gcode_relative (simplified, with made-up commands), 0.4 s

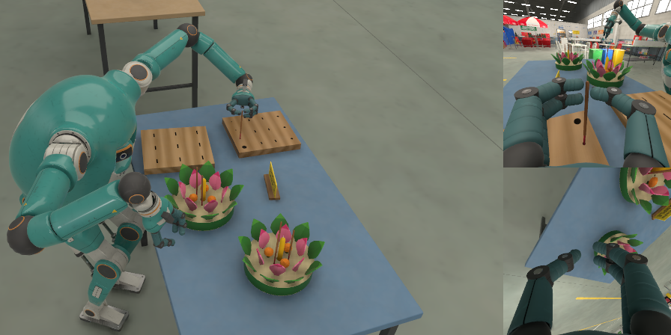R 463 -402 1011, 27 30 -91, 22 90 37, 17, tips 0 -18 146, 12 16 146, -12 17 146. L 474 337 911, 20 -98 -1, -98 -20 0, 8, tips 0 13 130, 12 -12 131, -12 -12 131. Base. Camera 783 -1255 2024, -12 75 -65, 97 22 8

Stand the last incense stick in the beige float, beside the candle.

T1 G91 G1 X0.0 Y0.0 Z0.0 A0.0 B0.0 C0.0 S17.4
T2 G91 G1 X0.0 Y0.1 Z-4.8 A0.0 B0.0 C0.0 S0.3
T2 M100 (thumb) 0.0 -3.2 -0.4
T2 M100 (index) 0.0 6.4 0.1
T2 M100 (middle) 0.0 5.4 0.1
